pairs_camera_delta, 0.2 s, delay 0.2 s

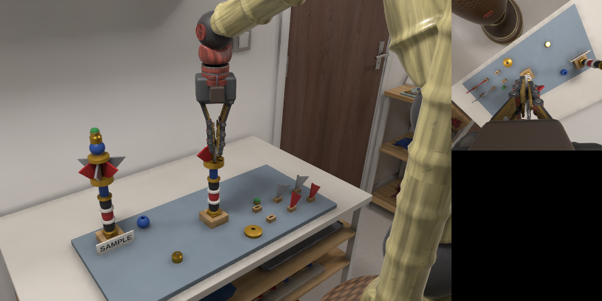R -25 -13 965, -1 90 44, -99 5 -11, 4. Base. Camera 1471, 1 -90 -44

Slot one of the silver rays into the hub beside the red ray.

position x=-1 y=+5 z=+2 rotation rx=+0.1 ry=+0.0 rz=+0.0 grip=-4 | base forward=+0 left=+0 turn_left=+0.0
